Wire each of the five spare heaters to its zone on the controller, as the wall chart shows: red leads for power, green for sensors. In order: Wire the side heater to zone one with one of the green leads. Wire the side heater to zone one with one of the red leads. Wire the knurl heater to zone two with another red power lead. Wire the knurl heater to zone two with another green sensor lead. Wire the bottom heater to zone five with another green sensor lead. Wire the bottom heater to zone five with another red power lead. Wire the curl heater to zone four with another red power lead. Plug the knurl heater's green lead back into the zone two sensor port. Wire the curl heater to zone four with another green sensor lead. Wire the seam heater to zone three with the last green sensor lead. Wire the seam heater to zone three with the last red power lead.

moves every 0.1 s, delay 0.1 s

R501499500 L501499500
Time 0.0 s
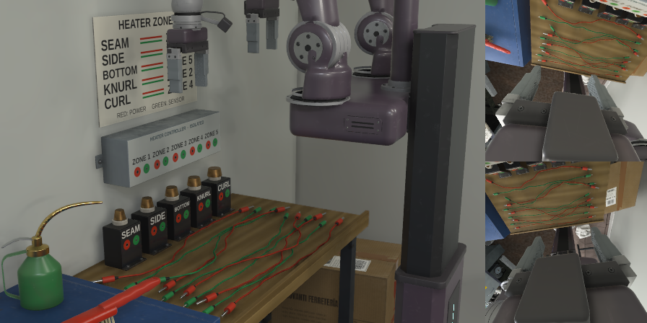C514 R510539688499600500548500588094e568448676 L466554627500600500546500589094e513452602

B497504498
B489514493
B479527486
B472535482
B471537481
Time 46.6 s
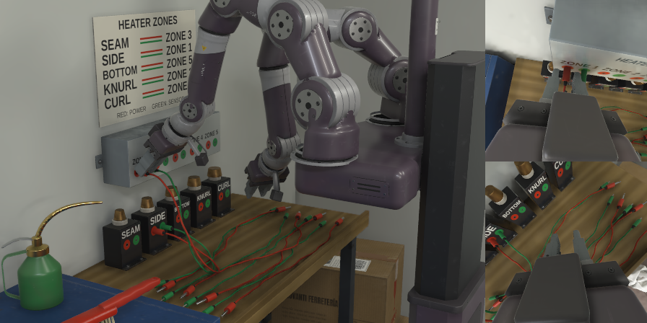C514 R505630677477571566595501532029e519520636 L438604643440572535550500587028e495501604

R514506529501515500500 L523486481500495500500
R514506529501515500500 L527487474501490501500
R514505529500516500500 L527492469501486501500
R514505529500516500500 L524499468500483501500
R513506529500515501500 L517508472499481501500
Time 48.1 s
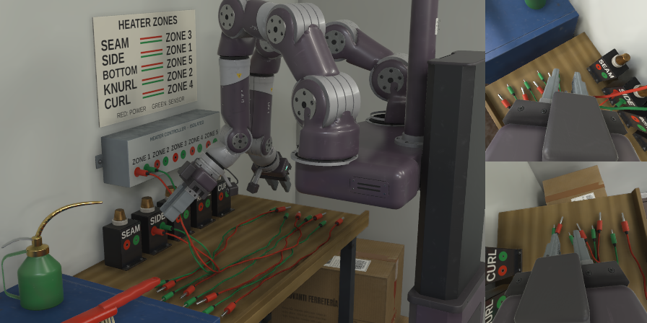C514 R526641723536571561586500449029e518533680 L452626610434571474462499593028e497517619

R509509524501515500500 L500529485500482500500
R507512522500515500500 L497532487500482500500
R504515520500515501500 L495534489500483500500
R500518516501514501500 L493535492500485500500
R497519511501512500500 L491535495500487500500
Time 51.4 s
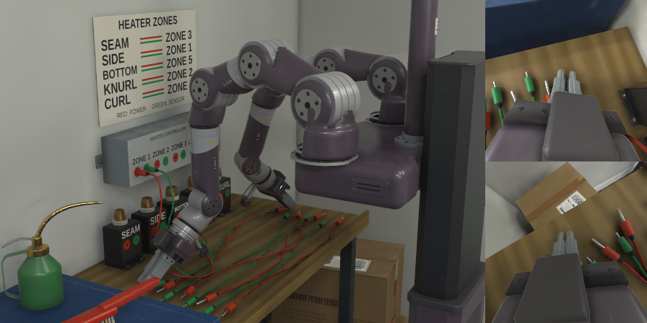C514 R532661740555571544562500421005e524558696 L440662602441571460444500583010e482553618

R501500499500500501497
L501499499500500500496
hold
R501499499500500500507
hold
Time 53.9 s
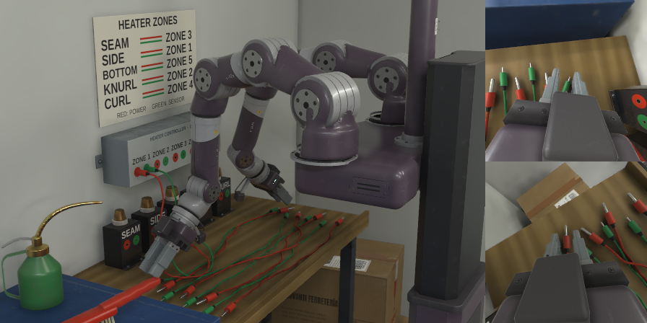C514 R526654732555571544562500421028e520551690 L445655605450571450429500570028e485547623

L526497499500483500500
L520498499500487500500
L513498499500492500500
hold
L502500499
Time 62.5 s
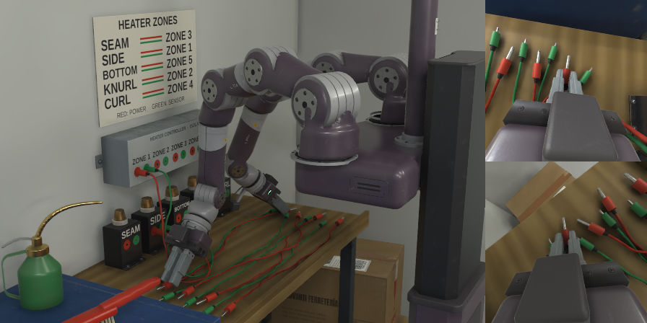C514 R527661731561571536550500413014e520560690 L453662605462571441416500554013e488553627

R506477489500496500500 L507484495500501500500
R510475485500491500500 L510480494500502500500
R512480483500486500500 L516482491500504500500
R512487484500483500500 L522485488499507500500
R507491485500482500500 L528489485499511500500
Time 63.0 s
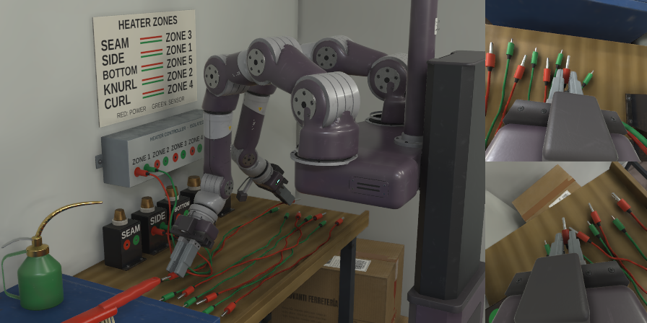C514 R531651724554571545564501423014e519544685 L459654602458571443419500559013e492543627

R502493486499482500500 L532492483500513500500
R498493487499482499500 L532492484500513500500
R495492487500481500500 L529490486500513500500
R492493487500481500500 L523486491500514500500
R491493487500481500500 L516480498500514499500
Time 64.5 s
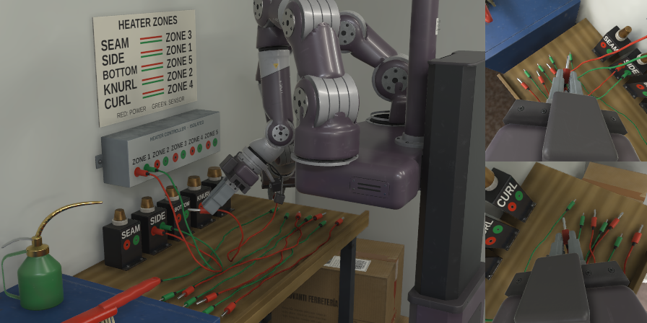C514 R517640703486571569598500520014e519530663 L475616612430571489484500599013e516505619

R488493485499481500500 L493480532500514500500
R488493485499481501500 L493482534500514500500
R487493485500481501500 L493483534500514500500
R488494485500481500500e497497502 L493485534501514500500e500493494
R486495486500481500500 L491487533501514500500
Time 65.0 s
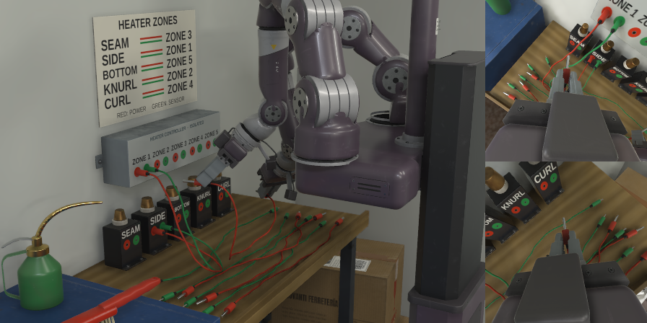C514 R509637695463571559585500553014e520528662 L471606631430571507511501599013e517497614

R483497487499481500500 L489490531500514499500
R478501491499481500500 L487493529500513499500
R474505495500482500500 L486496528501513500500
R469512504500486501500 L484501525501512500500
R465518512499490501500 L482505522501511500500
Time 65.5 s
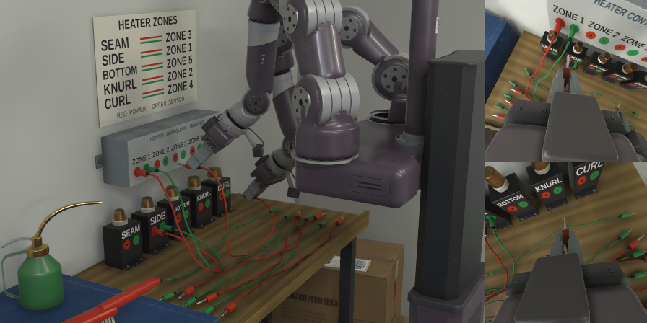C514 R497638690445572543562500579014e520529668 L464603647434571524535500594013e512497613

R465521516499493500500 L481508519501510500500
R467520516500494500500 L482508517501509500500
R475515512500496500500 L487506511500507500500
R484510508500497500500 L493503506500505500500
R492504504 L498500502
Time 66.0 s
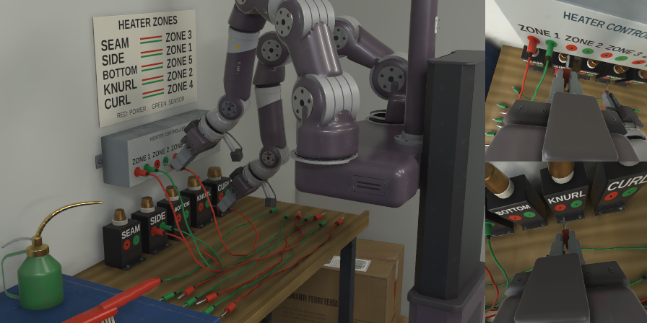C514 R480648698440572536552500585014e519538675 L454607657439571534550500587013e505502614

hold
hold
hold
hold
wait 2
R499498499501499500500
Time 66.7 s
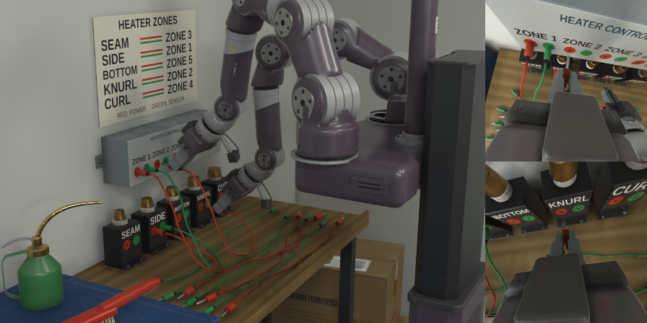C514 R479649699440572535551501586014e518539676 L454607657439571535551500586013e505502614

R496498500
R493498502500499501500
R492499503
R491499505
R490498506501500501500
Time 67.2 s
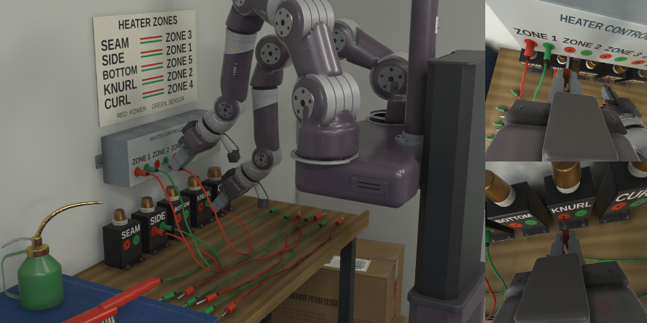C514 R475648700439571535550500587014e518539676 L454607657439571535551500586013e505502614

R489498506
R489498506
R490498505
R491497505
R492497504 L500500500
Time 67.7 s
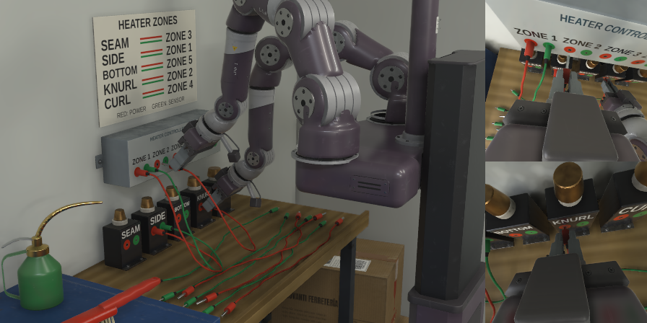C514 R471648703439571535550500587014e518540677 L454607657439571535551500586013e505502614

R494498503501500502500
hold
hold
R500498500500500500500
R502499499
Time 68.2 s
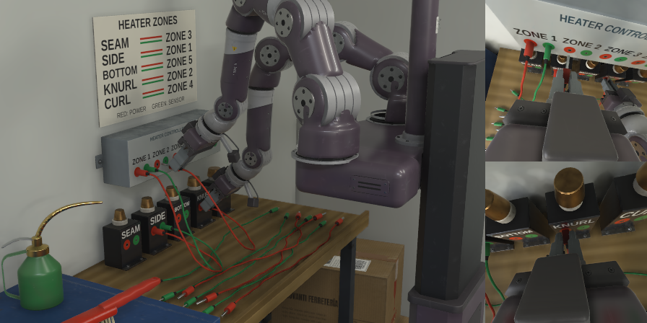C514 R470648703439571535550500587014e518540677 L454607657439571535551500586013e505502614

R502499498500500500500
hold
hold
R502499499500500500515 L500499499499500498500
R501499499 L499499500497500496500
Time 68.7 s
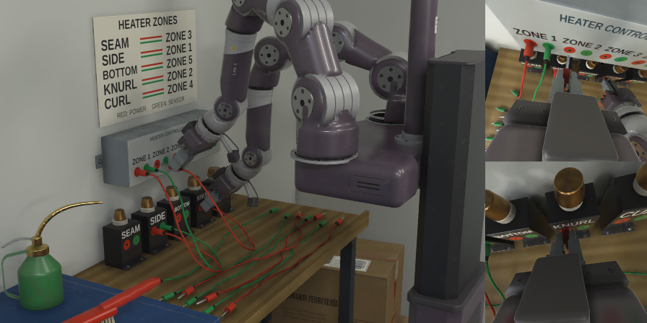C514 R470648703439571535550500586014e518540677 L454607657440572535551500586013e505502614

R502498499 L497499501496500494500
L497499503497500493500
R503497498 L496499504498500495500
L494498504
R502497498 L490498505
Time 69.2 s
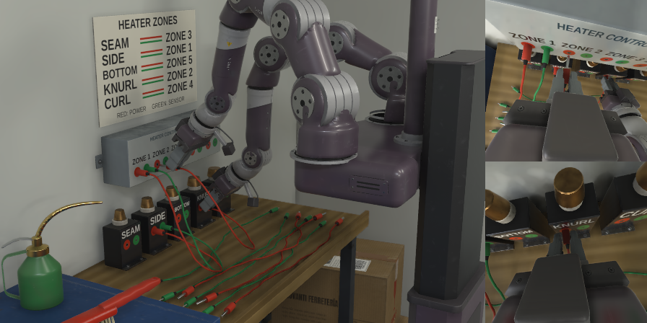C514 R470648703439571535550500586029e518539677 L451607659447579531551500586013e502501614

R502498499 L488499506501500501500
R502499499 L488499507
R502499499 L488498507
R502498499 L489498506501500501500
L489498506
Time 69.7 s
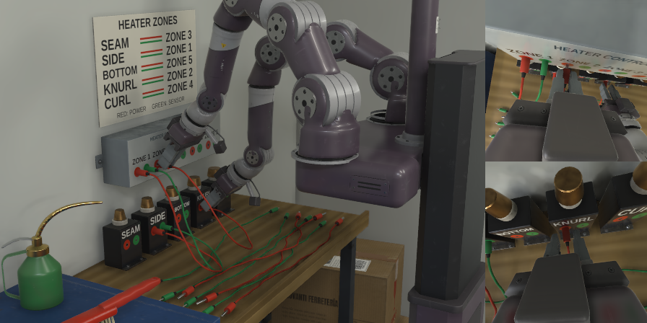C514 R471647702439571535550500586029e518539677 L446607662447579531551500586013e499503615

L492498505
hold
hold
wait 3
R499500500
hold
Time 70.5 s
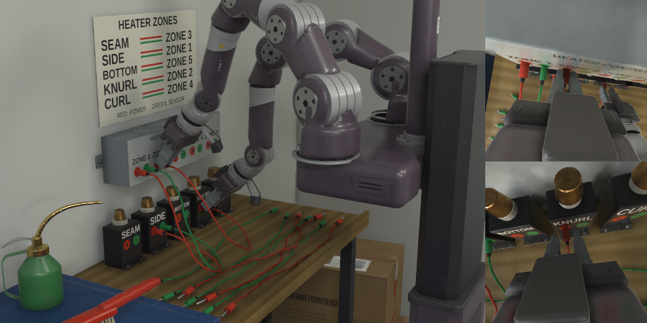C514 R471647702439571535550500586029e518539677 L445607663447579531551500586013e499503616

L495498503
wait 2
L499499501500500501500
L501499499
L502500499500500500500
hold
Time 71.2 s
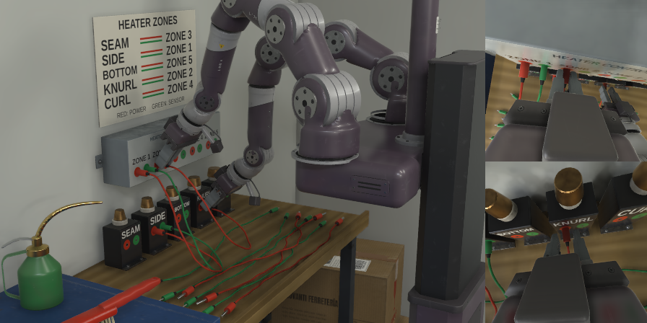C514 R471647703439571535550500586029e518539677 L445607663447579531550500586013e499503616

hold
hold
R506495497 L501500499500500500515
R512490493
R520487490500503500500 L502498499
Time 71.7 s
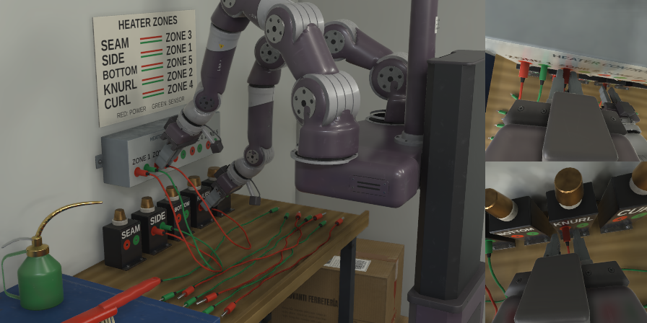C514 R473646702439571535550500586029e519536676 L445607663447579531550500586028e499503616

R529487487500507500500 L505497497
R538486484500511500500 L508494495
R544486483501515500500 L510491493
R543489487501518500500 L515489488500498501500
R539493495501519500500 L520488482501495502500
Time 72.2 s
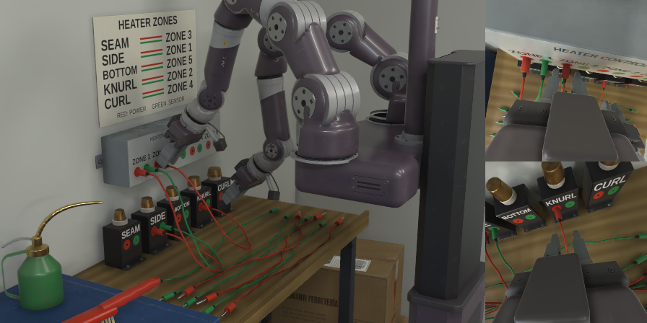C514 R491639694447571546566500575029e519529666 L448604660446578531550500587028e503499614

R532496503500519500500 L524488475502491504500
R527498508500519500500 L526489470502488506500
R523501513501519500500 L523494466502486506500
R520502516501519500500 L517500464501485505500
R517503518500519500500 L509505464500484503500
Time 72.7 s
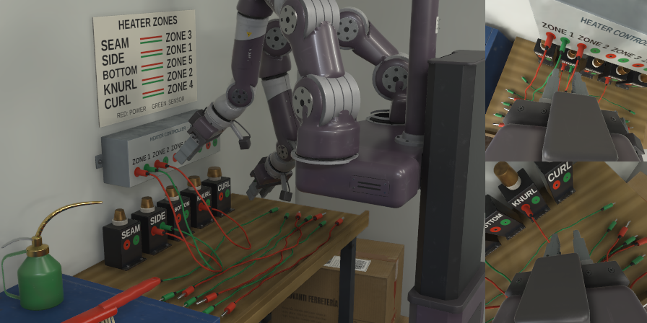C514 R507638697466571562588501548029e519529663 L461600645435573522532500595028e512494611

R515504520500519500500 L503510463500484502500
R514504521500518500500 L499514463500484501500
R514504522500518499500 L498516464500483501500
R514504522501519499500 L497520465499483501500
R513505522501519500500 L495525468499484500500
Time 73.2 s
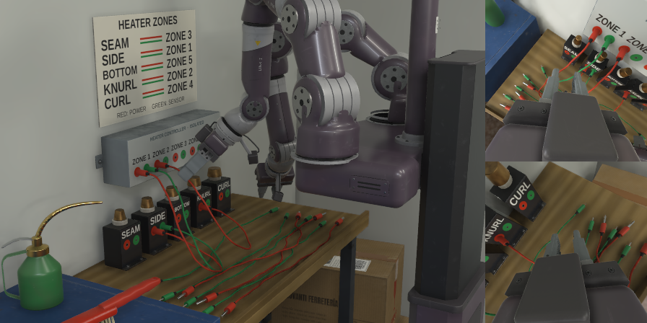C514 R515641709489571569599500515029e519532669 L461607626429571502502500600028e509500613

R512505521500518500500 L494532472500484500500
R511505521500518500500 L493538476500485500500
R511506521501518500500 L492541480500486500500
R510506520501518500500 L491541483500487500500
R508507519500518500500 L491539487500489500500
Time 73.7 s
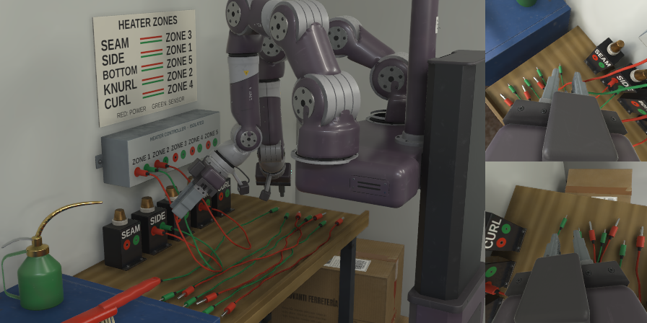C514 R521644721514571569598500480029e519536678 L456627613432571481474500597028e498519621

R506508518500518500500 L490537489500490500500
R502509516501518500500 L488534493500491500500
R499511515501518500500 L487531496500491500500
R495512513500517500500 L485528499501492500500
R493512511500516500500 L485526501501493500500
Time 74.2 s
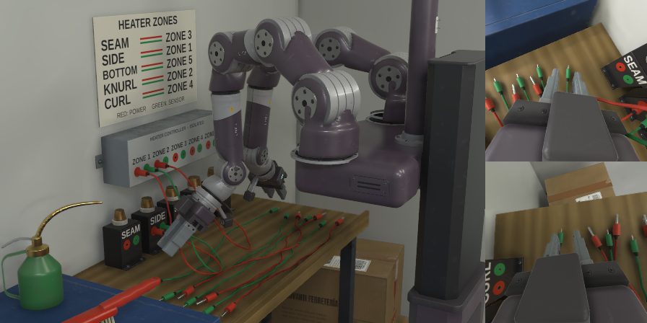C514 R522650731536571561586500448029e518545685 L449646609437571468456501590028e490538623

R494509508500512500500 L488519501500495500500
R497506504500507500500 L493512501500497500500
R499502501500503501500 L497506500
hold
R500498500501500500500 L501499499501500500500
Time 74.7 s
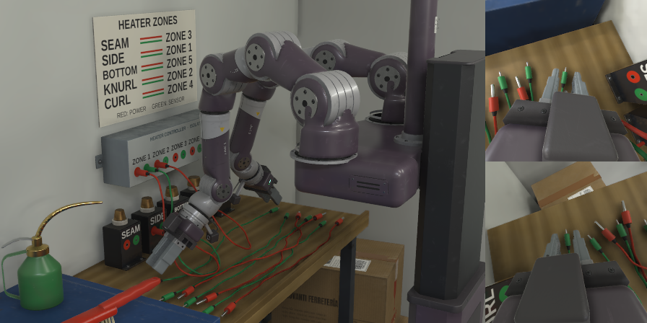C514 R519654734545571553576500435029e518551687 L444654609439571464450501586028e487545623

R501499499
R501499499500500500500
hold
hold
hold
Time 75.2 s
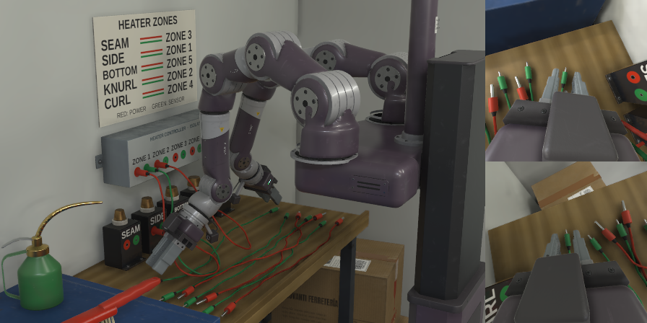C514 R519654734546571554576500435029e518551687 L444654609439571465450500586028e487545623

hold
hold
R501499499
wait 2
R500503499500500500492 L501504499500501500492
R499508498 L500510499
R500511498 L500512499500501501500
R501511499 L500510500
R501509500 L501509500
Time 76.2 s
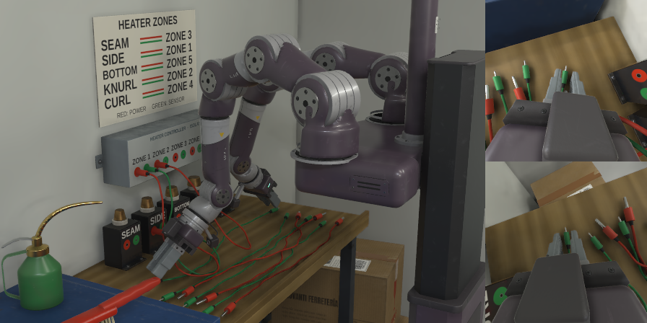C514 R519658734546571554576500435021e518556687 L444659609438570465451500587020e487550623

R501508499 L501508499
L501504499
hold
hold
R501499499500500500480 L501499499500500500480
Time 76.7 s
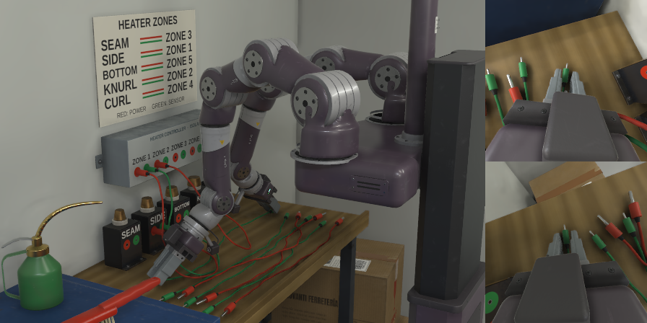C514 R519661734546571554576500435021e518558687 L444661609438570465451500587020e487552623

hold
hold
R500499500
hold
hold
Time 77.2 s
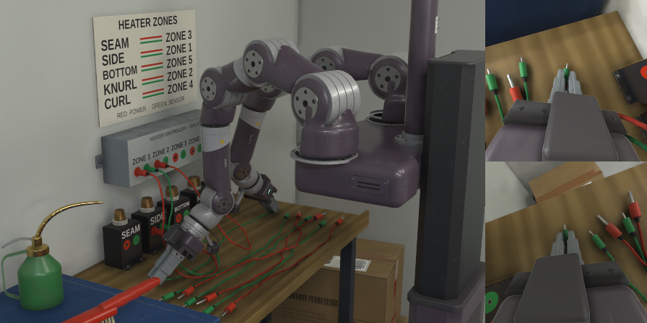C514 R519661734546571554576500435010e518558687 L444661609438570465451500587010e487552623

hold
R502493497 L502495499
R504485494 L504489498
R508479489500497500500 L508483495500501500500
R511476485500493500500 L513480492500502500500
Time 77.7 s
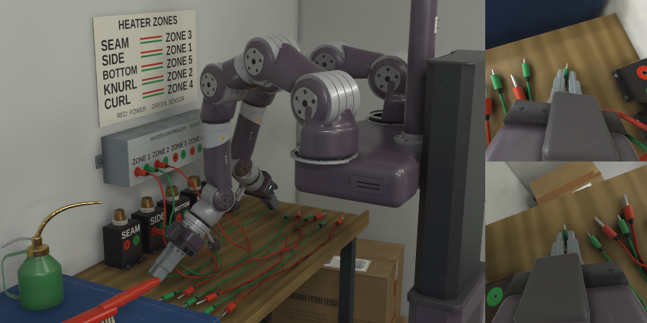C514 R521654731543571555578500438010e518551686 L447656608438571466452500588010e488548623

R514480483500489500500 L520482488500505500500
R515487482501485500500 L527486485499508500500
R512491483500483500500 L533491484499511500500
R508492484500482499500 L536493482500513500500
R504492485500483499500 L537492482500513500500
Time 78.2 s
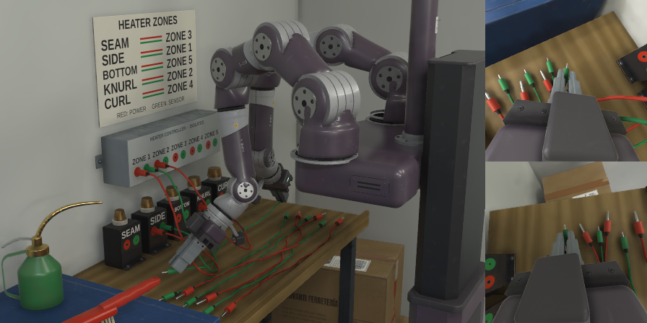C514 R526649722527571565592500461009e518540680 L461651601433571477467500595010e495542623

R499492486500483500500 L535488485500513500500
R496492487500482500500 L528477494500513500500
R494492487500482500500 L519467503500513500500
R493492487500482500500 L508462510500510500500
R491492487499482500500 L499460516500507500500
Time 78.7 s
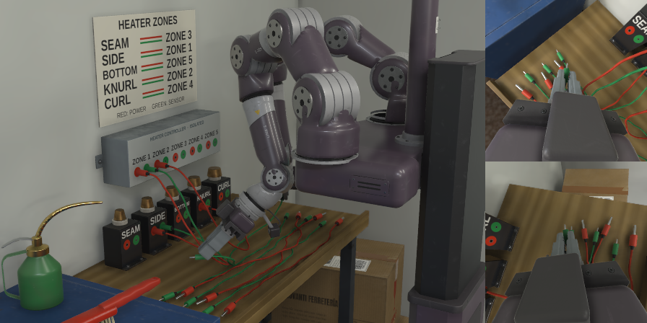C514 R523644714502571571600500498009e519535674 L474635600430571494492500600010e505531622

R490492488499482500500 L495461521500506501500
R490492488500482500500 L496462524499507501500
R490492487500482501500 L497465529499507500500
R490491486500482501500 L498468533500507500500
R490491486500482500500 L499473536500507501500
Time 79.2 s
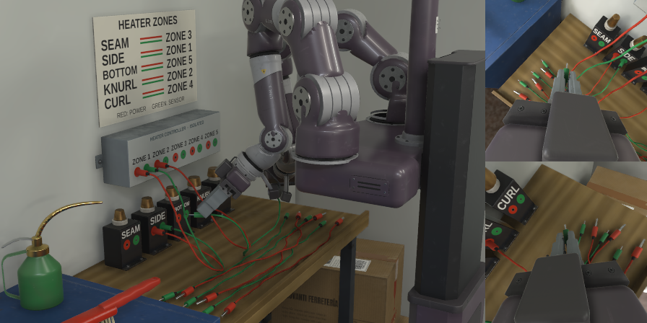C514 R518640708480571568596500528009e521531671 L473618614430571502504500600010e512508618

R490492486500482500500 L500476538500507500500
R490492487500482500500 L500479540501508500500
R490492487499482500500 L500481541501508500500
R489493487499482501500 L500483542500508500500
R488494487500482501500 L498484542500509500500
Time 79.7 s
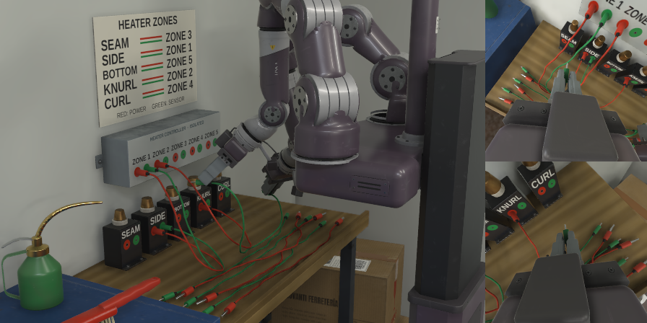C514 R511636700456571555579501561010e524528672 L472606638431571513520501598010e518498617

R485496489500482500500e499498510 L495487540501509500500e501495499
R480498492500483500500 L492490536501509500500
R473504499500484500500 L488494533500509500500
R468510505500486500500 L486498529500509500500
R466515511499490500500 L482502526501510500500
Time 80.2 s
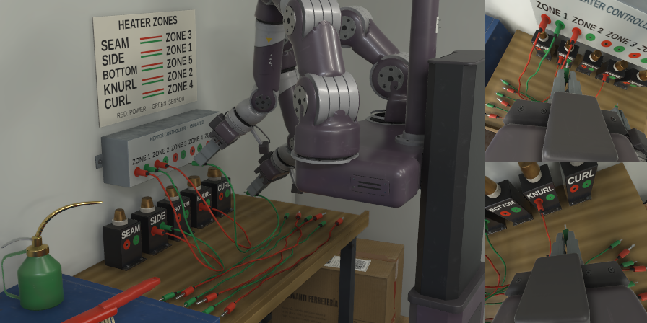C514 R499638699443571542559500581010e524529678 L467602656433571523534501594010e516498618

R466517515499494500500 L479506522501510500500
R466517516500495501500 L478508519501509500500
R468516515500495501500 L479507516501508500500
R476512512500497500500 L484505512500506500500
R485507507500498500500 L490503507500504500500
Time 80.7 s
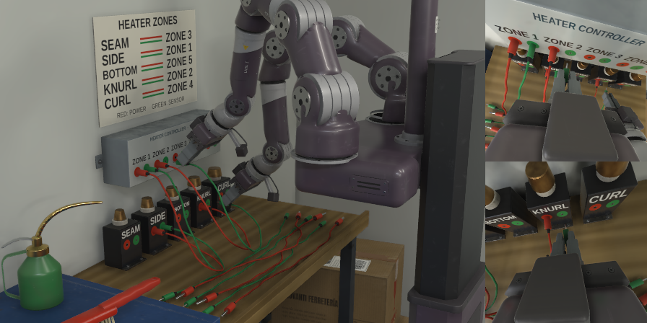C514 R481647708439571535551500586010e522537683 L456606667438571534548501588010e508503620

R493503503 L496501502
hold
hold
hold
hold
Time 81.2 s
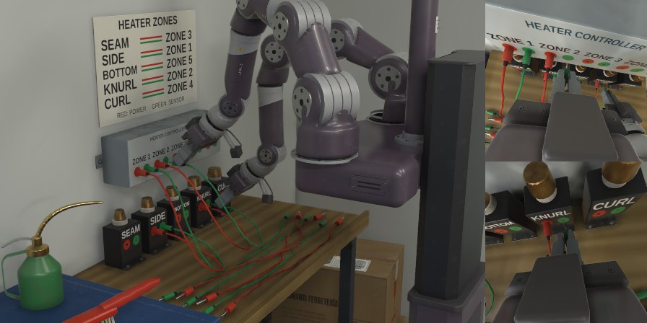C514 R479648709439571535550501587010e522539684 L455607667438571535550500587010e507504620

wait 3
R498498499
R496497500
R494498501
R493499502
R492498504501499500500
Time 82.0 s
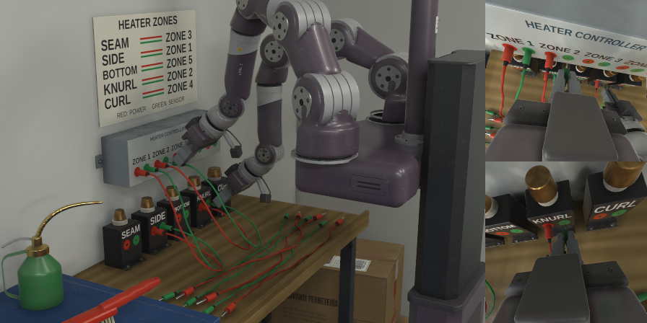C514 R477648709439571535550501587010e522539684 L455607667438571535550500587010e507504620

R492498505
R491498505501500501500
R491498505501501502500
hold
hold
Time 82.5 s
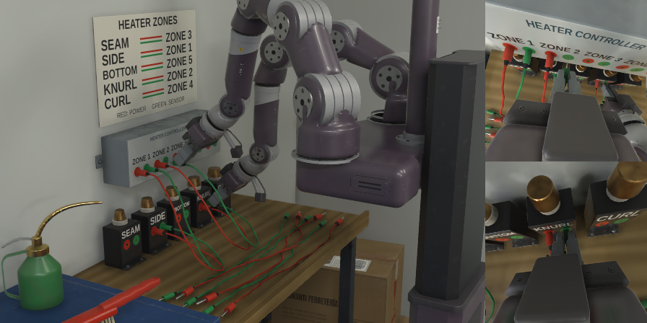C514 R475648711439571535550500587010e521539684 L455606667438571535550500587010e507504620

R498498501501500501500
R501499499500500500500
R502499499 L501499499500501500500
hold
hold
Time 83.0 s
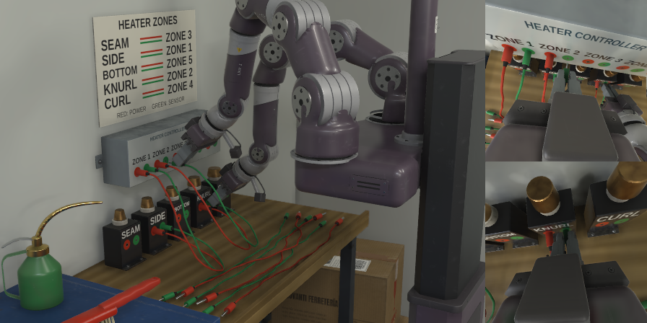C514 R475648711439571535550500587010e521539684 L455607667439571535550500586010e507504620

L501499499
R502499499500500500519
R501499499 L499498500500501499500
L498497501500502499500
L495498502
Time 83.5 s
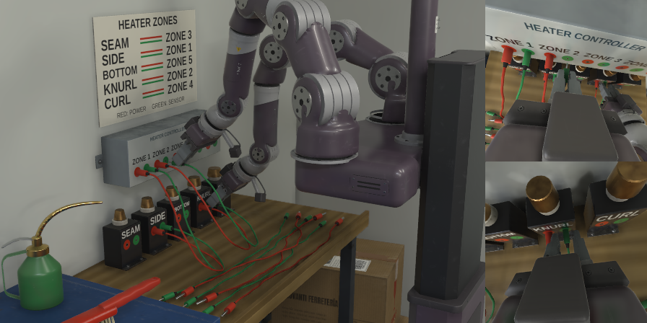C514 R475648711439571535550500587029e521539684 L454606668440571536552500586010e506504619

R501498498 L493499502
R502497498 L492498504501500501500
L491498505
R502498499 L491498505
L491498506501500501500
